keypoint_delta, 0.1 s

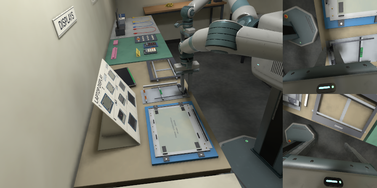R 266 523 1295, 0 100 0, -28 0 96, 128. L 195 624 958, 0 100 0, -99 0 -11, 28. Base. Camera 660, -6 55 84, 99 11 0

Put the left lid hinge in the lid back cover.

R500500500500500500500500500 L500500500527500504472500498
